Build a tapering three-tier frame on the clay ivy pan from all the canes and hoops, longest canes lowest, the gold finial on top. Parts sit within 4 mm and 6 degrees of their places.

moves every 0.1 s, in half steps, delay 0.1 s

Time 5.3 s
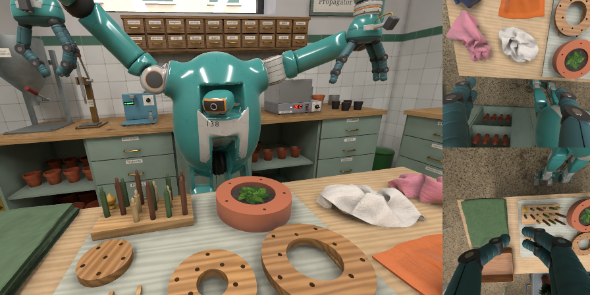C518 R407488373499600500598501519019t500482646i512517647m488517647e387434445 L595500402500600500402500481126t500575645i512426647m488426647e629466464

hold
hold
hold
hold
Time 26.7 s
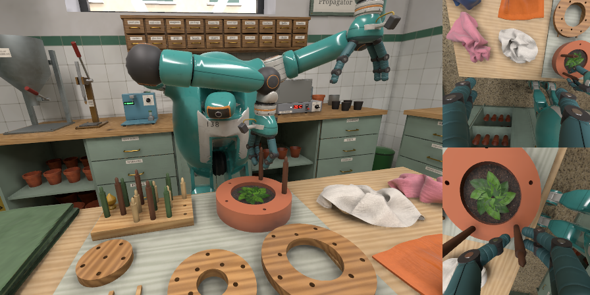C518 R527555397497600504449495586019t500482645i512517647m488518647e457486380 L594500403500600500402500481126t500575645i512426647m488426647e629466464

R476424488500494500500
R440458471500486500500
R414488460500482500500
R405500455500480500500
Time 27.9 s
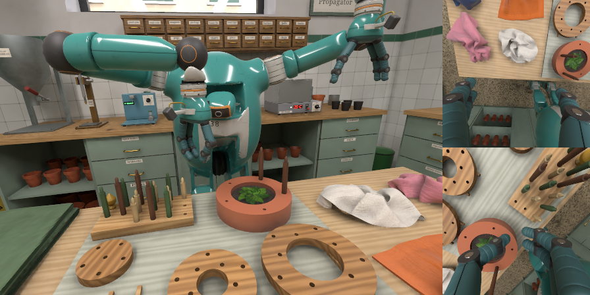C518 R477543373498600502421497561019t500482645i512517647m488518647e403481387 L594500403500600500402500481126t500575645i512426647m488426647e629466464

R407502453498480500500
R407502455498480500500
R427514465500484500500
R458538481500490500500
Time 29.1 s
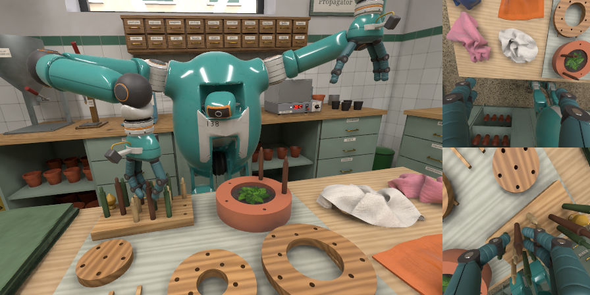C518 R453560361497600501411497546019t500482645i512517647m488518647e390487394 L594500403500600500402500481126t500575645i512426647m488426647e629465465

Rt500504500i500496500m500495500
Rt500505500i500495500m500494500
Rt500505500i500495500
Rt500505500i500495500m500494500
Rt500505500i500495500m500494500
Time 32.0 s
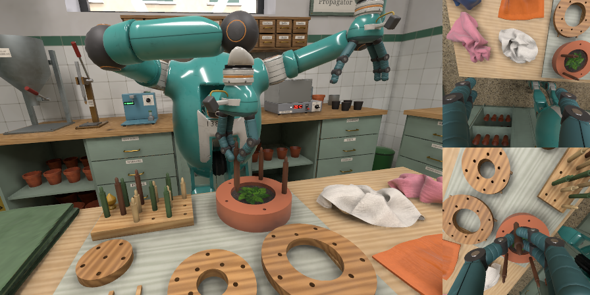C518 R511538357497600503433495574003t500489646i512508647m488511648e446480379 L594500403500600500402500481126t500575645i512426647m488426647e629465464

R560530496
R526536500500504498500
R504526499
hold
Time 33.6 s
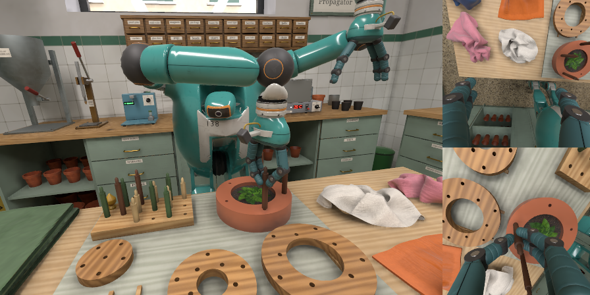C518 R522554357497600506438494578003t500489645i512508647m488511648e454490380 L594500403500600500402500481126t500575645i512426647m488426647e629465465

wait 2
Rt500502500m500497499
Rt500499500m500499500
Rt500498500i500502500m500502500
Rt500497500i500503500m500503500
Rt500496500i500505500m500504500
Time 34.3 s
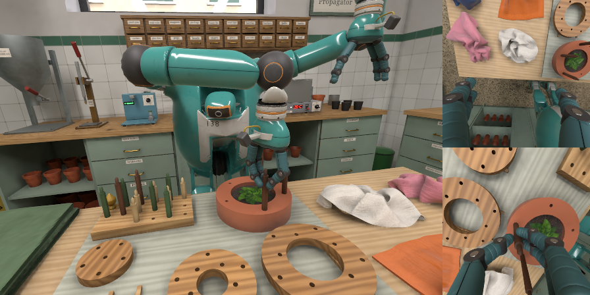C518 R522554357497600506438494578007t500487646i512509647m488513648e454490380 L594500403500600500402500481126t500575645i512426647m488426647e629466464

Rt500494500i500509500m500507499
Rm500505499
Rm500502499
Ri500502500
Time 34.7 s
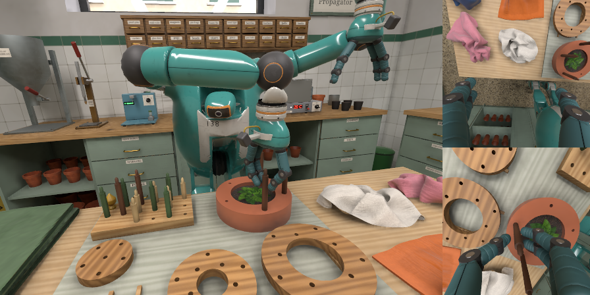C518 R522554357497600506438494578019t500481646i512517647m488518647e454490380 L594500403500600500402500481126t500575645i512426647m488426647e629465465

hold
R500486500
R500462500
R485446505
R455446511
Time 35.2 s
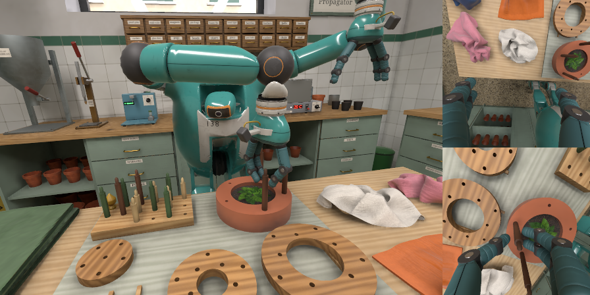C518 R522548357497600506438494578019t500481646i512517647m488518647e453486380 L594500403500600500402500481126t500575645i512426647m488426647e629465465

R428462518
R405484524500500500500
R395500528500500500500
R393502528
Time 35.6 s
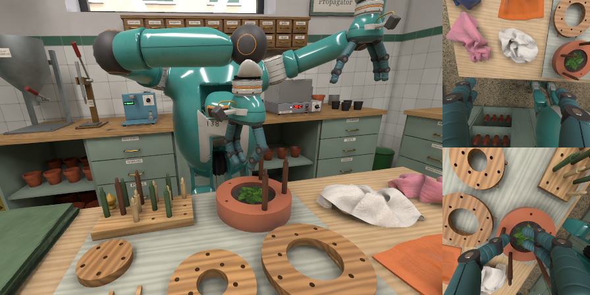C518 R504542361497600505438495578019t500481646i512517647m488518647e431482379 L594500403500600500402500481126t500575645i512426647m488426647e629466465

R393502530500500500500
R393502530e393486528
R393504528500500500500
R393502528
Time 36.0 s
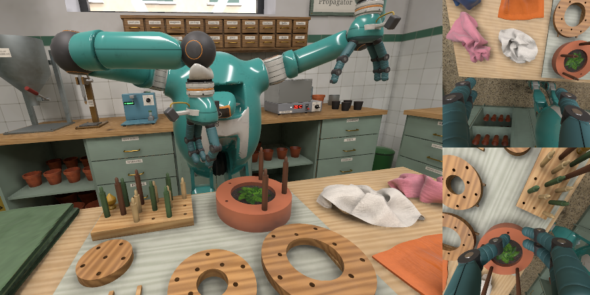C518 R481543368498600504438496578019t500481646i512517647m488518647e407480385 L594500403500600500402500481126t500575645i512426647m488426647e629466464

R393500526500500500500
R393502526
R393504528500500500500
R395504528498500500500
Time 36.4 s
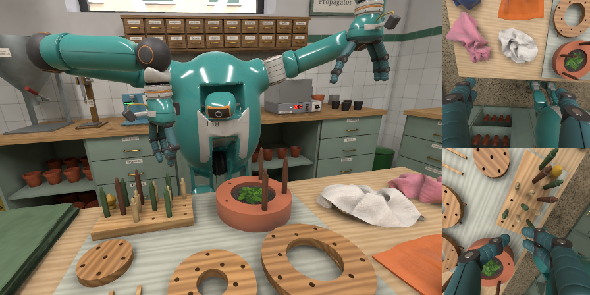C518 R457543374498600503438497578019t500481646i512517647m488518647e385478399 L594500403500600500402500481126t500575645i512426647m488426647e629466464

R411512523
R438532516
R467548510
R488554502
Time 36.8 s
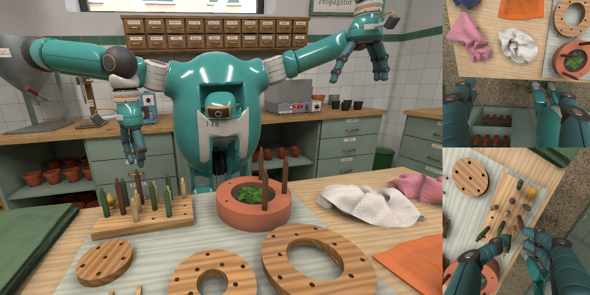C518 R440548379498600502438497578019t500481646i512517647m488518647e375478410 L594500403500600500402500481126t500575645i512426647m488426647e629466464

R498556500e505514491
R500556500
R502552500
R500548502
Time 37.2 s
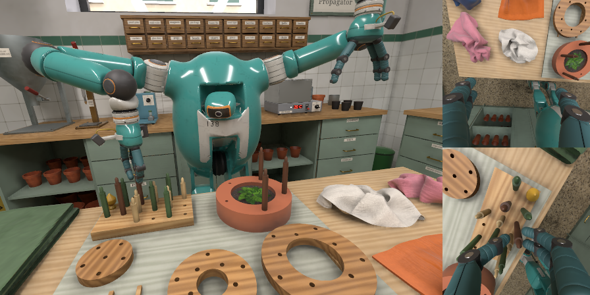C518 R439560379498600502438497578019t500481646i512517647m488518647e376482408 L594500403500600500402500481126t500575645i512426647m488426647e629465465

R500532500500500498500
R500514500
hold
R500500500
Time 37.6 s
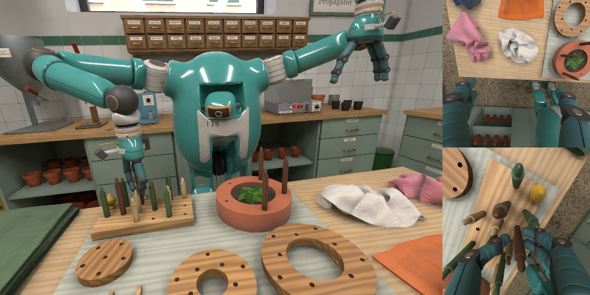C518 R439566379499600502438497578019t500481646i512517647m488518647e376484408 L594500403500600500402500481126t500575645i512426647m488426647e629465465

hold
Rt500506500i500495500m500495500
hold
Rt500506500i500495500m500495500
Rt500506500i500495500m500495500
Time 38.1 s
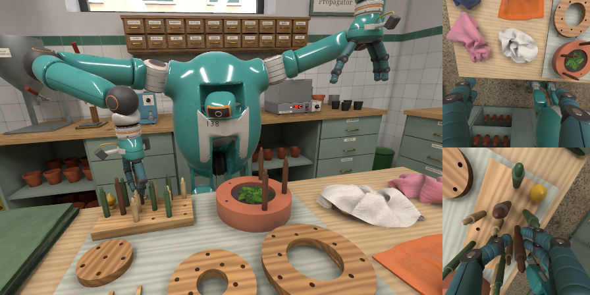C518 R439566379499600502438497578011t500486646i512514647m488514647e376484408 L594500403500600500402500481126t500575645i512426647m488426647e629465465

Rt500506500i500495500m500495500
Rt500503500i500495500m500495500
Rt500502499i500499499m500498499
Rt500504498i500498499m500497498
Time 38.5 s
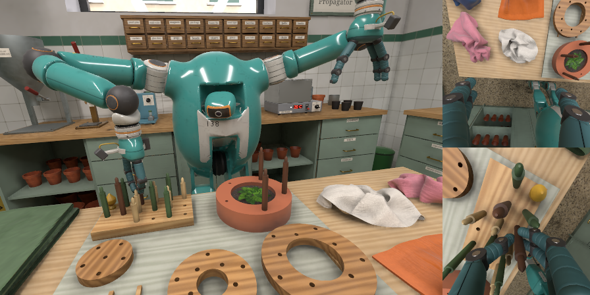C518 R439566379499600502438497578004t500489647i512510647m488511648e376484408 L594500403500600500402500481126t500575645i512426647m488426647e629465465

R500492500
R500478500t500506498i500497499m500496499
R500460500t500505498
R500446500
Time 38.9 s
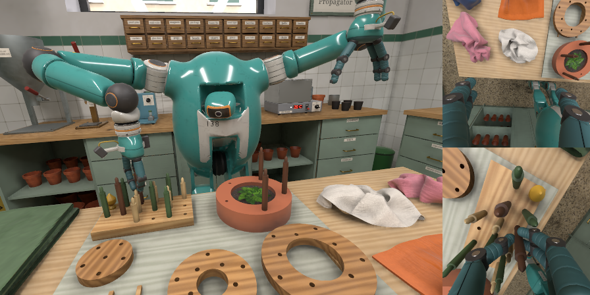C518 R439563379499600502438497578004t500490646i512510647m488512647e375482409 L594500403500600500402500481126t500575645i512426647m488426647e629466464

R500430498
R502412500
R517406503500500502500
R540414510
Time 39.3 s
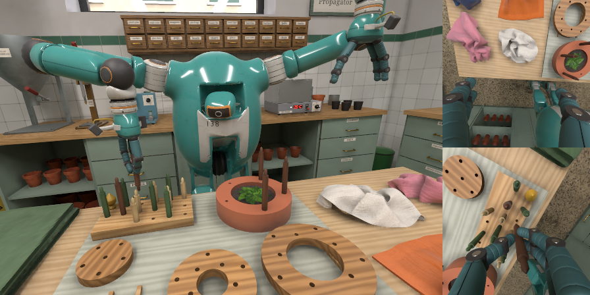C518 R439546379499600502438498578003t500490646i512510647m488512647e375475411 L594500403500600500402500481126t500575645i512426647m488426647e629465465

R567442515502502500500e542480459
R590478517502506500500
R601506520502508502500
R603518523500508502500
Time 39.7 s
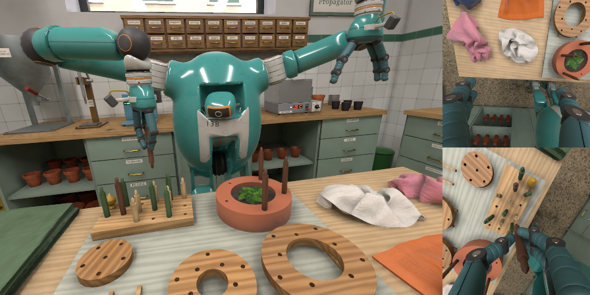C518 R456536383498600502440497580003t500490646i512510647m488512647e388474398 L594500403500600500402500481126t500575645i512426647m488426647e629466464

R601520524500508500500
R601520524502506500500
R601522524502506500500e601510449
R603522521500506500500e605508458
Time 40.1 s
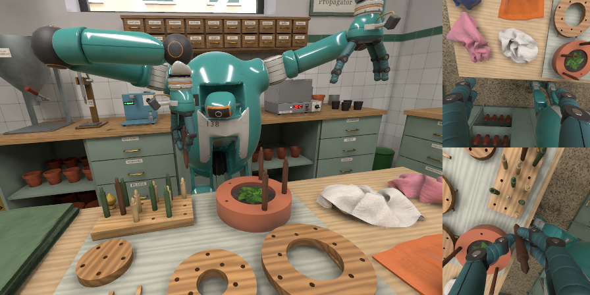C518 R478540388497600504444496583003t500490646i512510647m488512647e409477385 L594500403500600500402500481126t500575645i512426647m488426647e629466464

R601522522500506500500m500495498
R597524522500506500500
R574534518500506500500
R538538508
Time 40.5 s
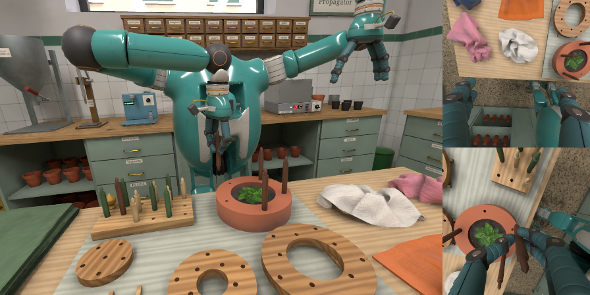C518 R500546392497600504448495585003t500490646i512510647m488512647e430481379 L594500403500600500402500481126t500575645i512426647m488426647e629466464

R511530502
R500514502
hold
R500500500
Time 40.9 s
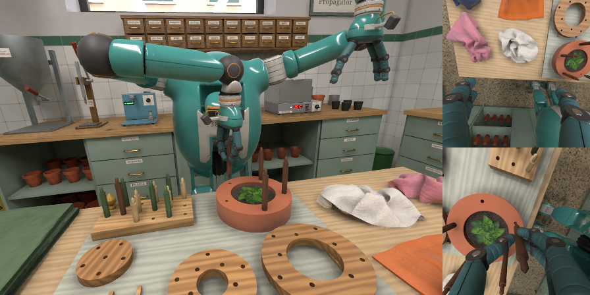C518 R503551393497600503449495586003t500490646i512510647m488512647e432483379 L594500403500600500402500482126t500575645i512426647m488426647e629466464

hold
hold
R497512496504500497500
R497524492507500495500
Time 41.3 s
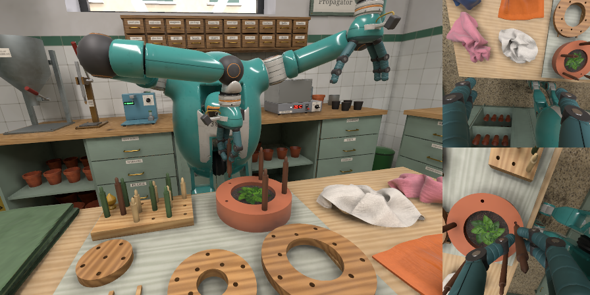C518 R503551393497600504449495586003t500490646i512510647m488512647e431484379 L594500403500600500402500481126t500575645i512426647m488426647e629466464

R499526494
R502522498
R500524500
R500526500
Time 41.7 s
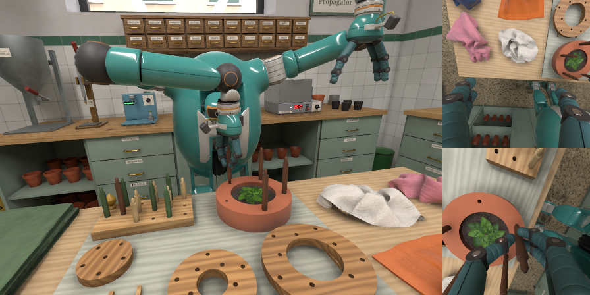C518 R503557392499600507449494586003t500490646i512510647m488512647e430488379 L594500403500600500402500481126t500575645i512426647m488426647e629466464

R500516500
R500506500
hold
R500500500502500500500
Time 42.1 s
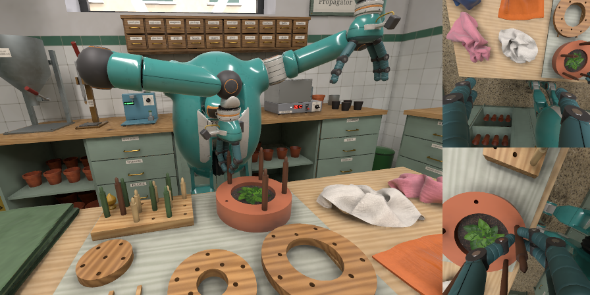C518 R503560392499600507449494586003t500490646i512510647m488512647e430490379 L594500403500600500402500481126t500575645i512426647m488426647e629466464

hold
hold
Rt500503499i500499499
Rt500501500i500499500m500499500
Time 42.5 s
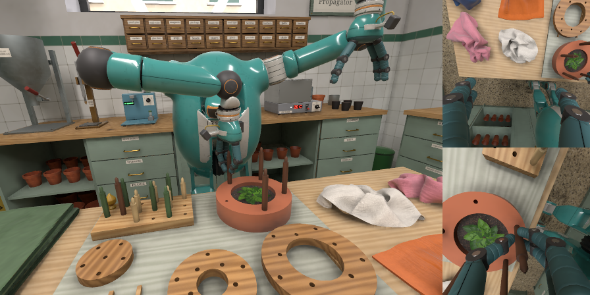C518 R503560392499600507449493586004t500490646i512510647m488512647e430490379 L594500403500600500402500481126t500575645i512426647m488426647e629466464

Rt500499500i500501500m500501500
Rt500498500i500502500m500502500
Rt500497500i500504500m500503500
Rt500496500i500505500m500504500
Rt500493499i500508500m500507499
Ri500505500m500503499
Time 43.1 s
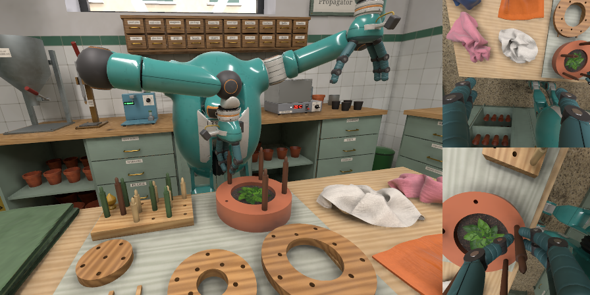C518 R503560392499600507449493586011t500486646i512514647m488516647e430490379 L594500403500600500402500481126t500575645i512426647m488426647e629466464

hold
hold
R500496500
R500478500
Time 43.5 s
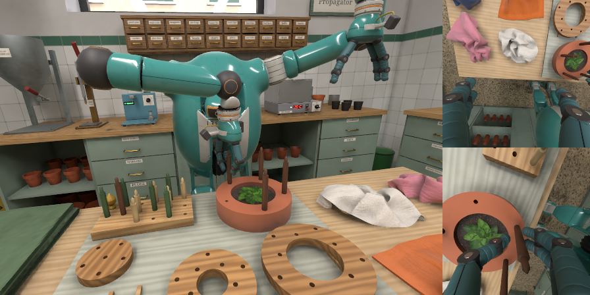C518 R503560392499600508449493586020t500481645i512518647m488518647e430490379 L594500403500600500402500481126t500575645i512426647m488426647e629466464

R500452500
R496426499
R487416494
R453442484498506500500
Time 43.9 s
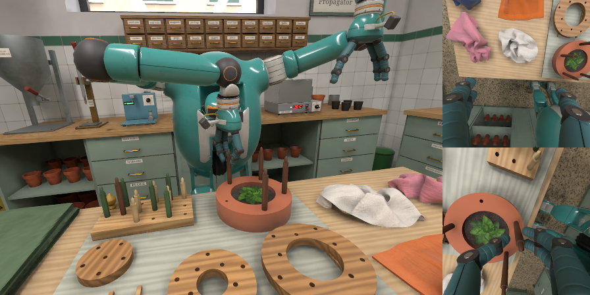C518 R502547391500600507449494586020t500481645i512518647m488518647e428482380 L594500403500600500402500481126t500575645i512426647m488426647e629466464

R418478471498512500500e416476520
R401498466500514502500
R401502466498514502500
R403502465498514500500
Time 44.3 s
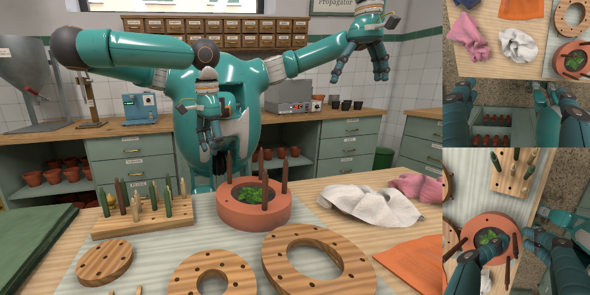C518 R484542385500600506457494590020t500481645i512518647m488518647e408478385 L594500403500600500402500481126t500575645i512426647m488426647e629466464

R401502466498514500500
R401504466498514502500
R401504464498514502500
R401504464498514502500
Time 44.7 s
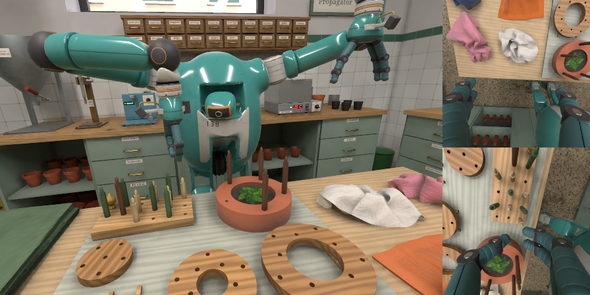C518 R462543378500600505467495594020t500481645i512518647m488518647e389478396 L594500403500600500402500481126t500575645i512426647m488426647e629466465

R403504465498514500500
R403502465498514500500e447486558
R405504467496514503500
R425520474498510502500
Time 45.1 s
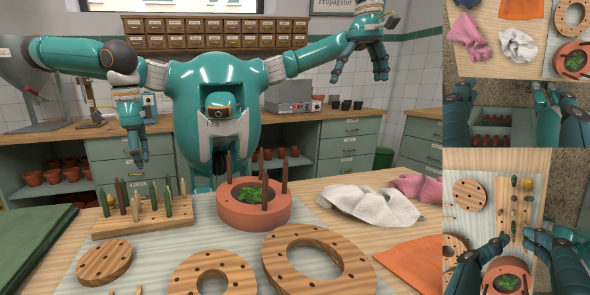C518 R440543370500600503477497597020t500481645i512518647m488518647e377476409 L594500403500600500402500481126t500575645i512426647m488426647e629465465

R448538482500506500500
R474546490498504500500
R493550497
R500548500
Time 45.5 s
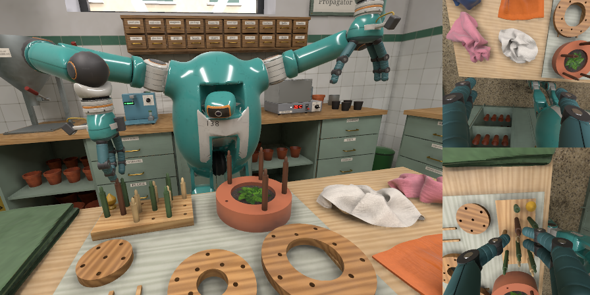C518 R431552367500600503481497598020t500481645i512518647m488518647e374479411 L594500403500600500402500481126t500575645i512426647m488426647e629465465

R500538500
R500522500
hold
hold
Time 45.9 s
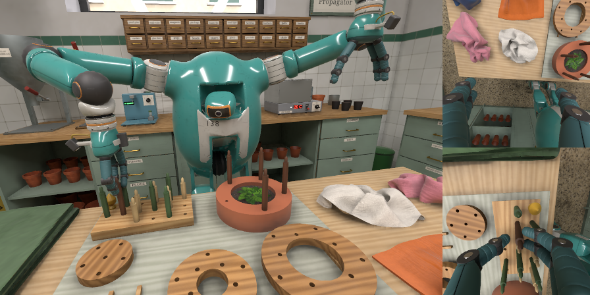C518 R431559367500600503481497598020t500481645i512518647m488518647e375481410 L594500403500600500402500481126t500575645i512426647m488426647e629465465

hold
Rt500504500i500495500m500495500
hold
Rt500504500i500495500m500495500
Rt500504500i500495500m500495500
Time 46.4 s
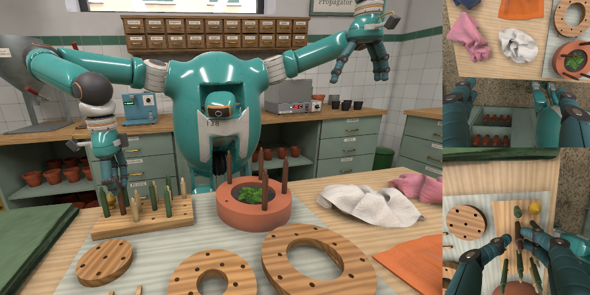C518 R431559367500600502481498598012t500485645i512514647m488514647e375481410 L594500403500600500402500481126t500575645i512426647m488426647e629465465

Rt500504500i500495500m500495500
Rt500504500i500495500m500495500
Rt500502501i500495500m500495500
Rt500501499i500498499m500498499
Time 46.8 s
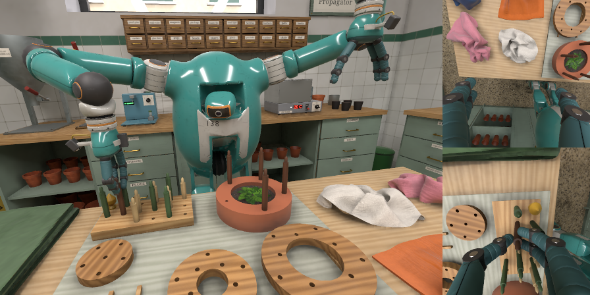C518 R431559367500600502481498598005t500487646i512509647m488510647e375481410 L594500403500600500402500481126t500575645i512426647m488426647e629465465

Rt500503498
Rt500506498i500497499m500497499
hold
Rt500504499m500496499
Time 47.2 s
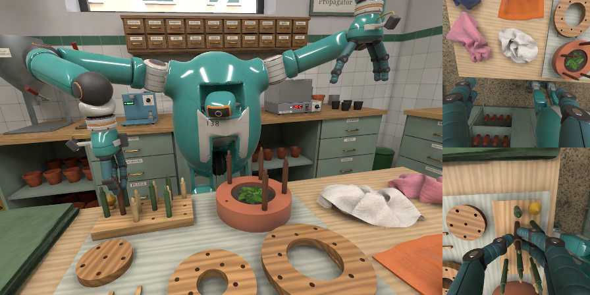C518 R431559367500600502481498598004t500489645i512509647m488510647e375481410 L594500403500600500402500481126t500575645i512426647m488426647e629465465

R500492500
R500476500
R500458500
R502444500
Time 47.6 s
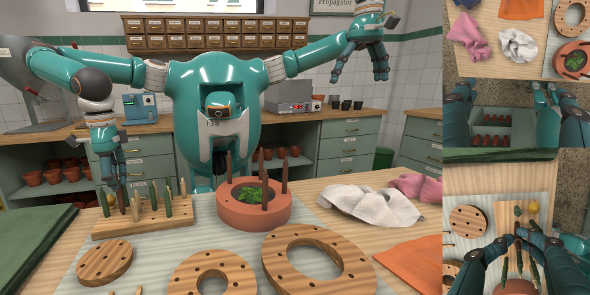C518 R431554367500600502481498598004t500489645i512508647m488510647e374479411 L594500403500600500402500481126t500575645i512426647m488426647e629465465

R506428499
R512410498
R534410498502496502500e520468485
R567430501502490502500
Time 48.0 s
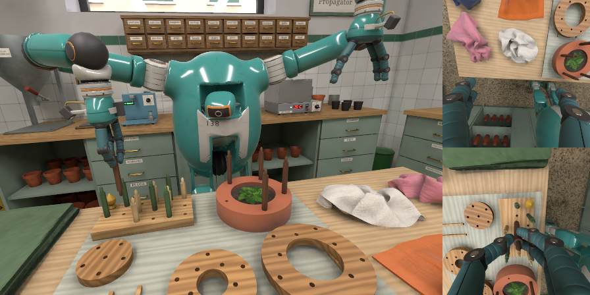C518 R434535367500600503480497598004t500489645i512508647m488510647e376473411 L594500403500600500402500481126t500575645i512426647m488426647e629465465

R593458501502486500500
R606482501502484500500
R608496500500482500500
R608500502500484500500
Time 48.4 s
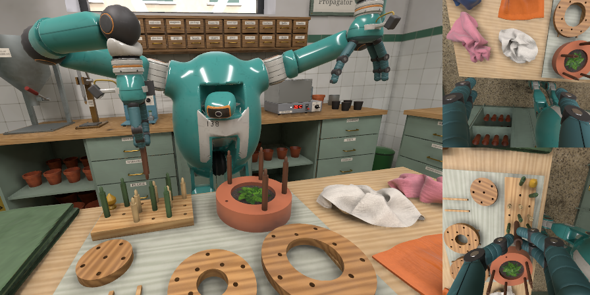C518 R456530367499600503469496595004t500489645i512508647m488510647e390473397 L594500403500600500402500481126t500575645i512426647m488426647e629466464

R610500502502484500500
R611500500502484500500e593500448
R609502500500484500500e596498458
R610504502500482500500e597502464
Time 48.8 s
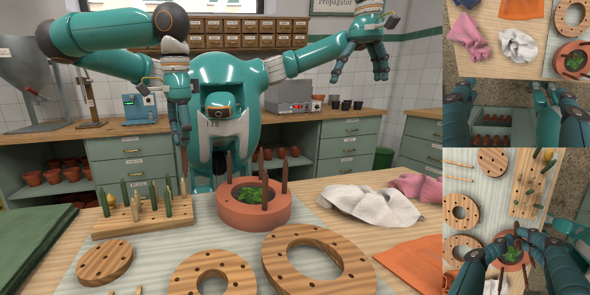C518 R481530367498600505457495590004t500489645i512508647m488510647e411474385 L594500403500600500402500482126t500575645i512426647m488426647e629466464

R600518502500484498500
R582548503502488498500
R555556501500494498500
R524554500
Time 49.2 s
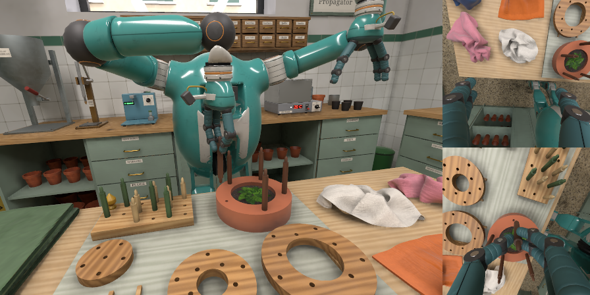C518 R499538367498600505449495586004t500489645i512508647m488510647e428478380 L595500403500600500402500481126t500575645i512426647m488426647e629466464

R506538501
hold
hold
R500500500
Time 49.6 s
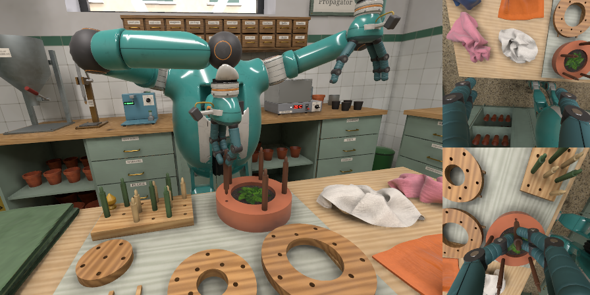C518 R500543367498600504449495586004t500489645i512508647m488510647e428481379 L594500403500600500402500481126t500575645i512426647m488426647e629466464

hold
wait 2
R496512501500500498500
R492526501497500494500
R494528501
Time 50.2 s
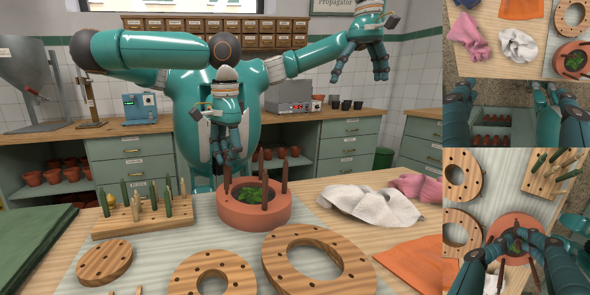C518 R500545368499600504449496586004t500489645i512508647m488510647e426483380 L595500403500600500402500481126t500575645i512426647m488426647e629466464

R498522500
R500524500
R502526502
R500518500
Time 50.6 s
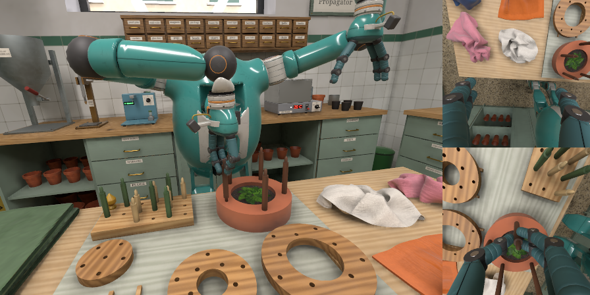C518 R499551368501600503449498586003t500489645i512508647m488510647e426485379 L594500403500600500402500481126t500575645i512426647m488426647e629466464

R500506500
hold
hold
Rt500503499i500498499
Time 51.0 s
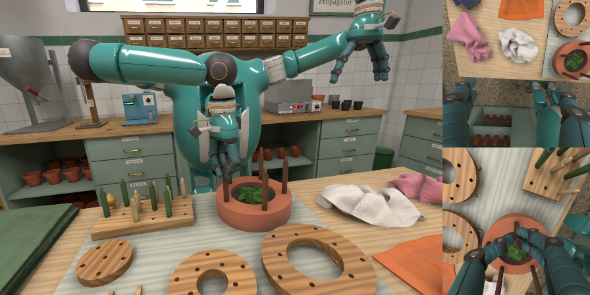C518 R499552368501600503449498586003t500489645i512508647m488510647e426486379 L594500403500600500402500481126t500575645i512426647m488426647e629466464

R500498500t500501500i500499500m500499500
R498496500t500499500i500501500m500501500
R498492500t500498500i500502500m500502500
R500474500t500496500i500504500m500504500
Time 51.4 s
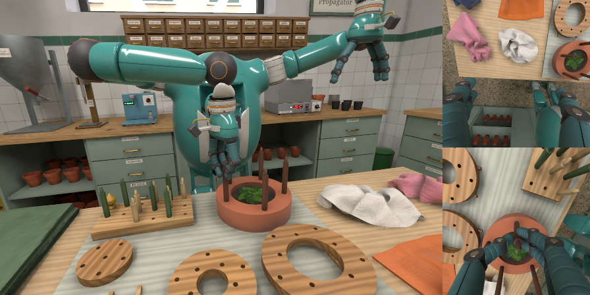C518 R499551368501600503449498586006t500487646i512509647m488511647e426485379 L594500403500600500402500481126t500575645i512426647m488426647e629466464

R503460495500498500500t500495500i500505500m500505500
R520474476500490500500t500489500i500514500m500512500
R537502455498482500500t500482499i500520499m500518499
R549532441498476500500t500479499i500523499m500522499
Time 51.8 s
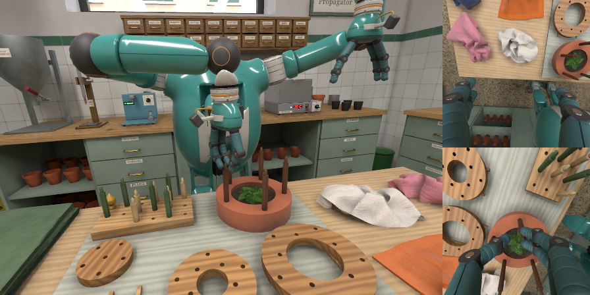C518 R503547363500600503443498582028t500476646i512521647m488522647e431484379 L594500403500600500402500481126t500575645i512426647m488426647e629466464

R554550434498472500500t500485500
R556560432496472499500
R556562432496472499500i500504500
R554558434496472499500m500501500
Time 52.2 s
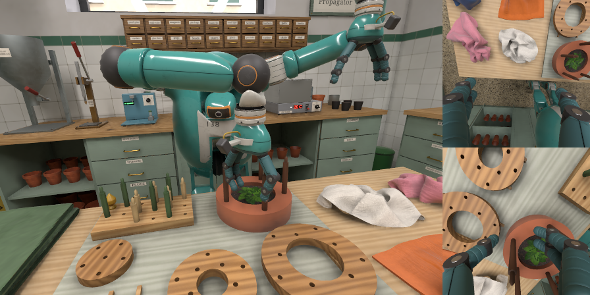C518 R515558348500600502427498568058t500462646i512537646m488537646e449492379 L594500403500600500402500481126t500575645i512426647m488426647e629466464

R550554437496474499500
R537546453496482499500
R522536472496488499500
R510520486
